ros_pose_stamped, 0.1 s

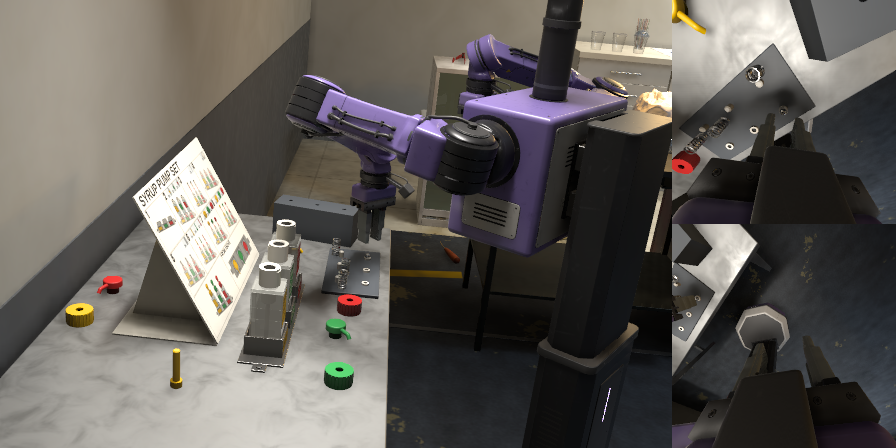R 339 -269 263, 0 0 -100, -2 -100 0, 52. L 425 -11 67, 0 -1 -100, -19 -98 1, 26. Base. Camera -546 1337 705, 58 -73 -35, -76 -64 8
right_pose: {position: {x: 0.3392, y: -0.2692, z: 0.2629}, orientation: {x: 1.000, y: -0.008, z: 0.000, w: 0.000}}
right_gripper: {position: 0.0520}
left_pose: {position: {x: 0.4248, y: -0.0114, z: 0.0669}, orientation: {x: 0.995, y: -0.096, z: 0.000, w: 0.003}}
left_gripper: {position: 0.0263}
base: {forward: 0.0000, left: 0.0000, turn_left: 0.000}

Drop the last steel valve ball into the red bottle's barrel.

right_pose: {position: {x: 0.3395, y: -0.2692, z: 0.2628}, orientation: {x: 1.000, y: -0.009, z: -0.001, w: 0.000}}
left_pose: {position: {x: 0.4255, y: -0.0113, z: 0.0356}, orientation: {x: 0.995, y: -0.097, z: -0.002, w: 0.000}}
base: {forward: 0.0000, left: -0.0001, turn_left: 0.000}
